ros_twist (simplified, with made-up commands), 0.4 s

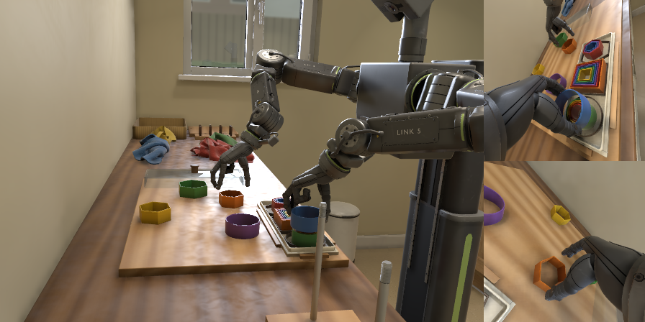R 503 -47 77, 0 0 -100, 99 12 0, 72, tips 13 -4 104, 19 79 107, 5 83 105, -8 34 56, -18 33 50. L 377 224 91, 1 1 -100, -71 70 0, 64, tips 13 -2 105, 20 -79 106, 5 -78 105, -9 -35 47, -18 -35 43. Base. Camera 653 1009 388, -16 -96 -22, -99 15 4

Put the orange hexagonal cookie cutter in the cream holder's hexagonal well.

right_twist: {linear: {x: 0.001, y: 0.000, z: -0.053}, angular: {x: 0.00, y: -0.02, z: 0.02}}
right_gripper: {position: 0.059}
right_thumb: {thumb_x: 0.000, thumb_y: 0.031, thumb_z: 0.000}
right_index: {index_x: 0.000, index_y: -0.006, index_z: -0.003}
right_middle: {middle_x: 0.000, middle_y: -0.029, middle_z: 0.000}
right_ring: {ring_x: 0.000, ring_y: 0.000, ring_z: 0.000}
right_little: {little_x: 0.000, little_y: 0.000, little_z: 0.000}
left_twist: {linear: {x: 0.000, y: 0.000, z: -0.048}, angular: {x: 0.03, y: -0.02, z: 0.00}}
left_gripper: {position: 0.049}
left_thumb: {thumb_x: 0.000, thumb_y: 0.000, thumb_z: 0.000}
left_index: {index_x: 0.000, index_y: 0.000, index_z: 0.000}
left_middle: {middle_x: 0.000, middle_y: 0.000, middle_z: 0.000}
left_ring: {ring_x: 0.000, ring_y: 0.000, ring_z: 0.000}
left_little: {little_x: 0.000, little_y: 0.000, little_z: 0.000}
cmd_vel: {linear: {x: 0.000, y: 0.000}, angular: {z: 0.000}}
